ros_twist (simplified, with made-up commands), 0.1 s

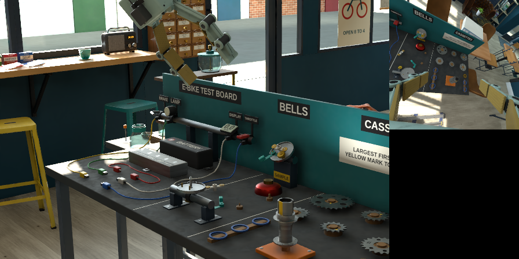R 551 -428 408, 49 -36 -79, -5 -92 39, 159. Camera -331 -1554 616, 58 78 -23, 80 -60 -3

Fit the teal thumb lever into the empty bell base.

twist: {linear: {x: 0.087, y: 0.087, z: -0.150}, angular: {x: 0.11, y: 0.25, z: 0.40}}
gripper: {position: 0.119}
